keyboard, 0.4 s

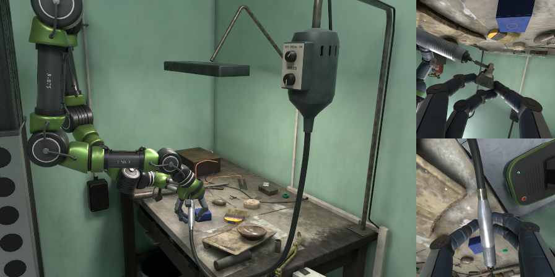R -54 556 1088, -1 98 21, -100 0 -2, 18, tips 0 -18 145, 12 17 146, -12 18 145. L -59 495 1221, 98 18 -6, 5 7 100, 6, tips 0 19 145, 12 -23 145, -12 13 139. Base. Camera 645, 0 25 97, 100 -1 0

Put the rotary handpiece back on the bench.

R> x15 L> a1 r8 w35 x6
